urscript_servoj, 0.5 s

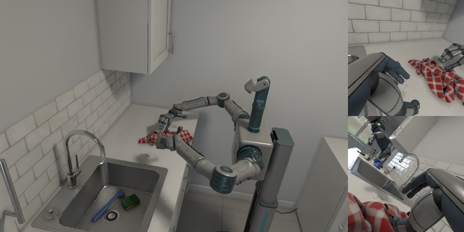R joints 112 67 52 85 26 -62 -86, 588 -216 1003, 26 63 -73, 27 68 68, 49, tips 15 16 122, 24 80 123, 6 80 123, -9 31 78, -18 32 70. L joints 124 60 62 116 -59 -33 60, 520 31 1063, -15 -71 -69, -98 21 0, 45, tips 15 -17 122, 21 -78 123, 4 -78 123, -13 -78 119, -27 -80 107. Torso joints 773. Camera 317 1232 1881, 12 -88 -47, -98 -17 5
servoj([1.9580, 1.1701, 0.9154, 1.4885, 0.4616, -1.0826, -1.5068]) # right
rq_move(120) # right
set_thumb([0.015, 0.016, 0.122]) # right
set_index([0.024, 0.080, 0.123]) # right
set_middle([0.006, 0.080, 0.123]) # right
set_ring([-0.009, 0.031, 0.078]) # right
set_little([-0.018, 0.032, 0.070]) # right
servoj([2.1714, 1.0443, 1.0740, 2.0319, -1.0225, -0.5704, 1.0422]) # left
rq_move(131) # left
set_thumb([0.015, -0.017, 0.122]) # left
set_index([0.021, -0.078, 0.123]) # left
set_middle([0.004, -0.078, 0.123]) # left
set_ring([-0.013, -0.078, 0.119]) # left
set_little([-0.027, -0.080, 0.107]) # left
set_torso([0.773])

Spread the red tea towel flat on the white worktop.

servoj([1.8737, 1.0921, 0.9387, 1.4365, 0.5209, -1.0911, -1.5743]) # right
rq_move(119) # right
set_thumb([0.015, 0.015, 0.122]) # right
set_index([0.023, 0.080, 0.123]) # right
servoj([2.1716, 1.0453, 1.0743, 2.0329, -1.0215, -0.5710, 1.0419]) # left
rq_move(130) # left
set_index([0.021, -0.077, 0.123]) # left
set_ring([-0.013, -0.077, 0.120]) # left
set_little([-0.028, -0.080, 0.107]) # left
